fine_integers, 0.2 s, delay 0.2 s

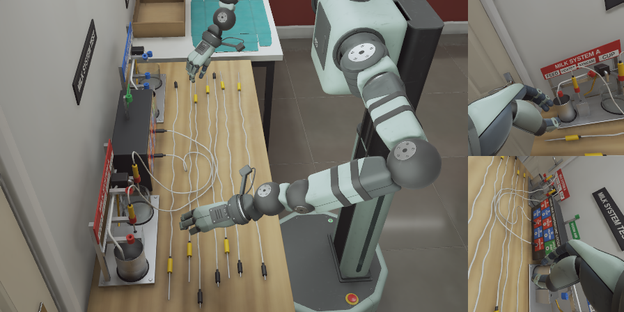R 457 -200 162, 18 -9 -98, 69 72 6, 12, tips 12 22 105, 12 57 105, 5 36 62, -9 34 55. L 475 403 176, 46 -36 -81, -86 -40 -31, 21, tips 13 -22 104, 20 -56 105, 6 -56 105, -9 -34 55. Base. Camera 437 1113 1039, -6 -73 -68, -100 7 1
45694,-19971,16217,11070,27200,-212,1166,1247,2229,10458,1247,5665,10539,513,3646,6213,-853,3374,5546,47512,40312,17645,24277,-16978,9575,2144,1305,-2218,10443,1982,-5612,10504,562,-5632,10549,-870,-3413,5531,0,0,0

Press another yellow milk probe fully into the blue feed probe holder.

41348,-25944,16086,15166,25877,-233,1210,1203,2146,10444,1252,5692,10512,474,3680,6184,-851,3374,5556,43953,41702,16785,24766,-19439,5758,2130,1296,-2205,10445,1978,-5607,10506,580,-5685,10540,-868,-3413,5541,13,1,1
